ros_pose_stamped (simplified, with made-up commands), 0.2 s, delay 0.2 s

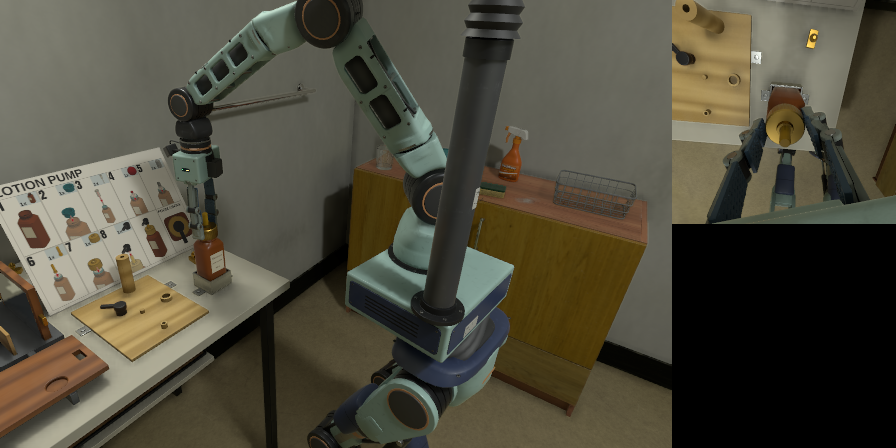R 478 239 171, 0 0 -100, 49 -87 0, 50. Camera -319 672 622, 59 -67 -45, -73 -68 4
pose: {position: {x: 0.4779, y: 0.2385, z: 0.1712}, orientation: {x: 0.968, y: 0.252, z: 0.001, w: 0.002}}
gripper: {position: 0.0503}

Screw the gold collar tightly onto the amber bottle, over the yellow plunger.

pose: {position: {x: 0.4781, y: 0.2379, z: 0.1711}, orientation: {x: 0.963, y: 0.269, z: 0.000, w: 0.000}}
gripper: {position: 0.0626}
